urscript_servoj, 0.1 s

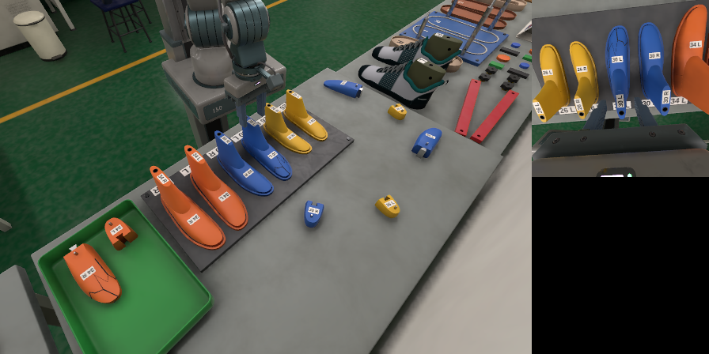R joints 28 5 18 134 -3 41 -16, 383 -62 115, 0 0 -100, 15 -99 0, 49. Torso joints 515. Base. Camera 830 -324 563, -49 33 -81, 57 82 -1
servoj([0.4878, 0.0953, 0.3159, 2.3376, -0.0533, 0.7174, -0.2809])
rq_move(141)
set_torso([0.515])
set_base([0.000, 0.000, 0.0000])

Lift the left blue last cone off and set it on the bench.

servoj([0.4828, 0.1242, 0.3131, 2.3495, -0.0678, 0.6793, -0.2673])
set_base([0.000, 0.000, 0.0002])
